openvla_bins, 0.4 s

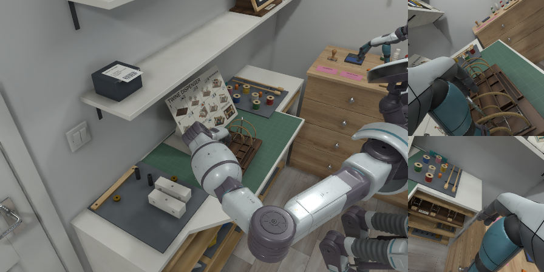R 862 -374 1638, 0 78 63, -69 -45 57, 119, tips 21 -14 152, 30 130 154, 6 130 155. L 72 63 1370, 11 63 77, -47 72 -51, 72, tips 21 -12 153, 30 -104 155, 6 -104 154. Base. Camera 1034, -1 -78 -63

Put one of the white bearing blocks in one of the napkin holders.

128 128 128 128 128 128 255 128 128 128 128 128 128 128 128 128 112 108 98 126 117 112 155 128 128 128 128 128 128 128 128 128 128 128 128
